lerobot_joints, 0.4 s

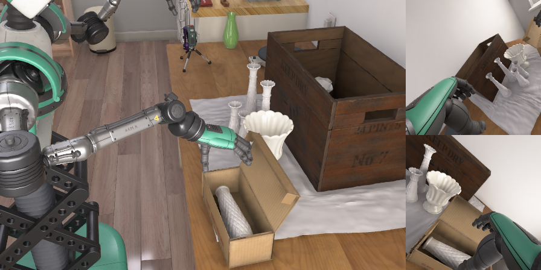R joints 44 89 -39 120 59 -48 41, 517 -353 195, 18 1 -98, 98 2 18, 85, tips 15 -5 125, 21 95 126, 4 97 126, -13 99 122, -28 97 106. L joints 58 49 -7 107 72 -90 -7, 537 276 382, 28 -8 -96, -78 56 -27, 63, tips 15 -8 124, 21 -85 126, 4 -86 125, -12 -86 122, -28 -88 109. Torso joints 231. Camera 274 -1199 858, 18 81 -55, 98 -22 0
{"right_j1.pos": 44.4, "right_j2.pos": 89.2, "right_j3.pos": -39.5, "right_j4.pos": 119.9, "right_j5.pos": 59.2, "right_j6.pos": -47.9, "right_j7.pos": 41.4, "right_grip.pos": 89, "right_thumb_x.pos": 15.0, "right_thumb_y.pos": -4.5, "right_thumb_z.pos": 124.6, "right_index_x.pos": 20.8, "right_index_y.pos": 94.6, "right_index_z.pos": 126.4, "right_middle_x.pos": 4.3, "right_middle_y.pos": 96.9, "right_middle_z.pos": 125.6, "right_ring_x.pos": -12.5, "right_ring_y.pos": 98.8, "right_ring_z.pos": 121.5, "right_little_x.pos": -27.9, "right_little_y.pos": 96.8, "right_little_z.pos": 106.2, "left_j1.pos": 57.9, "left_j2.pos": 49.4, "left_j3.pos": -6.8, "left_j4.pos": 107.4, "left_j5.pos": 72.1, "left_j6.pos": -89.5, "left_j7.pos": -6.6, "left_grip.pos": 65, "left_thumb_x.pos": 15.4, "left_thumb_y.pos": -8.1, "left_thumb_z.pos": 124.4, "left_index_x.pos": 20.7, "left_index_y.pos": -85.5, "left_index_z.pos": 125.7, "left_middle_x.pos": 4.3, "left_middle_y.pos": -85.8, "left_middle_z.pos": 125.4, "left_ring_x.pos": -12.3, "left_ring_y.pos": -85.6, "left_ring_z.pos": 121.6, "left_little_x.pos": -27.8, "left_little_y.pos": -88.1, "left_little_z.pos": 109.4, "t1.pos": 230.7}

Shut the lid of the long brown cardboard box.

{"right_j1.pos": 55.9, "right_j2.pos": 73.1, "right_j3.pos": -39.1, "right_j4.pos": 105.0, "right_j5.pos": 61.2, "right_j6.pos": -58.6, "right_j7.pos": 28.3, "right_grip.pos": 82, "right_thumb_x.pos": 15.0, "right_thumb_y.pos": -3.2, "right_thumb_z.pos": 124.9, "right_index_x.pos": 20.9, "right_index_y.pos": 94.4, "right_index_z.pos": 124.6, "right_middle_x.pos": 4.2, "right_middle_y.pos": 94.0, "right_middle_z.pos": 125.6, "right_ring_x.pos": -12.5, "right_ring_y.pos": 95.3, "right_ring_z.pos": 121.9, "right_little_x.pos": -27.8, "right_little_y.pos": 97.5, "right_little_z.pos": 106.4, "left_j1.pos": 57.9, "left_j2.pos": 49.4, "left_j3.pos": -6.8, "left_j4.pos": 107.3, "left_j5.pos": 72.0, "left_j6.pos": -89.5, "left_j7.pos": -6.7, "left_grip.pos": 65, "left_thumb_x.pos": 14.7, "left_thumb_y.pos": -7.4, "left_thumb_z.pos": 124.1, "left_index_x.pos": 20.7, "left_index_y.pos": -86.3, "left_index_z.pos": 125.6, "left_middle_x.pos": 4.4, "left_middle_y.pos": -85.8, "left_middle_z.pos": 125.4, "left_ring_x.pos": -12.3, "left_ring_y.pos": -85.8, "left_ring_z.pos": 121.6, "left_little_x.pos": -27.0, "left_little_y.pos": -88.1, "left_little_z.pos": 109.4, "t1.pos": 230.9}
